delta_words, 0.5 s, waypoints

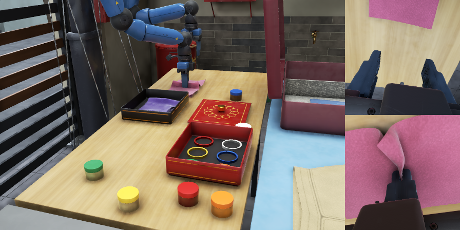R 45 509 1574, 0 100 0, -34 0 -94, 3. L 87 383 1719, 0 100 0, -94 0 33, 63. Base. Camera 526, -1 39 92, 100 4 0

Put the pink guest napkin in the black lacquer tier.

R left 3 up 138 near 11 tipright 1 open 3 L right 0 B500500500
